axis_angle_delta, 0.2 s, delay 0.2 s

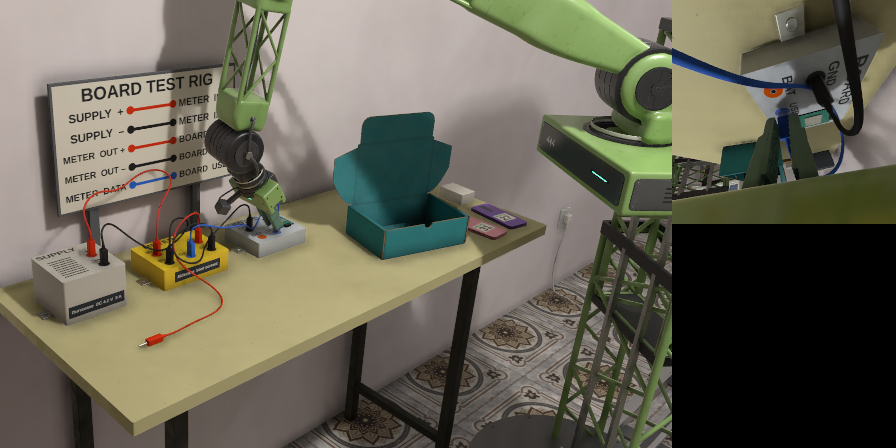R 721 -180 851, -40 -34 -85, 60 -80 3, 14. Base. Camera 878 1272 1502, -18 -90 -40, -98 16 8

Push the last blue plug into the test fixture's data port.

position: 0.0 0.0 -0.6; gripper: 0.0
base: 0.0 0.0 0.0
